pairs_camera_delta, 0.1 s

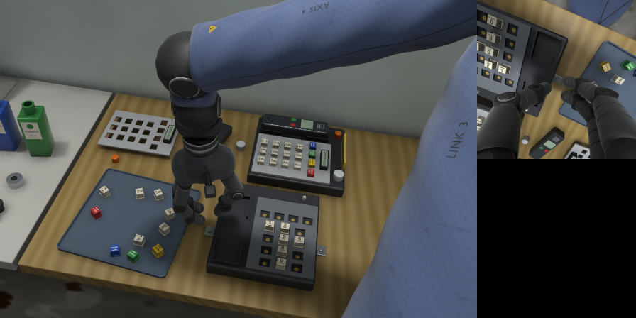R -58 100 915, 3 69 72, -99 12 -8, 17, tips 0 -21 177, 15 19 178, -15 19 178. Base. Camera 806, 6 -70 -71

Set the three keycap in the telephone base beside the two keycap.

position x=-57 y=+3 z=+3 rotation rx=-1.0 ry=+5.4 rz=+10.1 grip=+1 thumb thumb_x=+0 thumb_y=+0 thumb_z=+0 index index_x=+0 index_y=+0 index_z=+0 middle middle_x=+0 middle_y=+1 middle_z=+0 | base forward=+0 left=+0 turn_left=+0.0
